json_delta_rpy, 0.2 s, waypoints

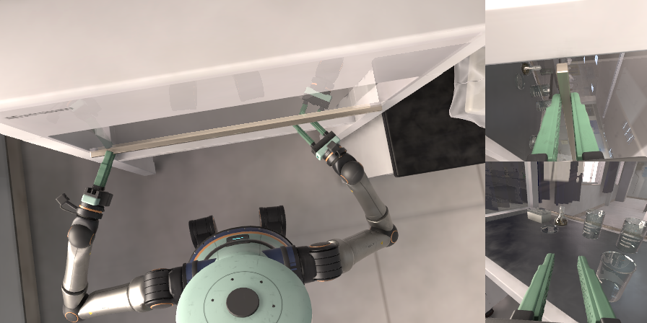R 476 -247 140, 83 51 -23, 52 -85 0, 33. L 437 306 264, 89 -46 0, 0 0 100, 14. Camera 247 -32 1431, 10 -2 -100, -16 -99 0

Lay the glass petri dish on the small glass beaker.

{"right": {"position": {"x": 60.6, "y": 60.8, "z": -40.0}, "rotation": {"roll": 0.0, "pitch": -0.4, "yaw": 4.2}}, "left": {"position": {"x": -1.9, "y": 0.2, "z": 1.4}, "rotation": {"roll": -0.8, "pitch": -0.7, "yaw": -0.1}, "grip": 0.00}}
